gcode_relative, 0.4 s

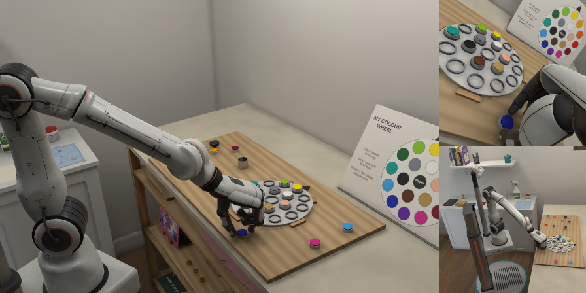R 403 -305 42, 0 0 -100, 80 -60 0, 15, tips 22 41 177, 22 93 178, 9 62 106, -14 58 94, -30 56 85. Base. Camera -442 -905 805, 71 55 -44, 58 -81 -7

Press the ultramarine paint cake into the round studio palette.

G91 G1 X0.2 Y0.0 Z-2.2 A0.0 B0.0 C0.0 S9.7
M100 (thumb) 0.1 1.0 -0.2
M100 (index) 0.2 -3.2 -0.3
M100 (middle) 1.2 -0.3 -0.2
M100 (ring) 0.1 -1.1 -0.2
M100 (little) -0.2 0.0 -1.0
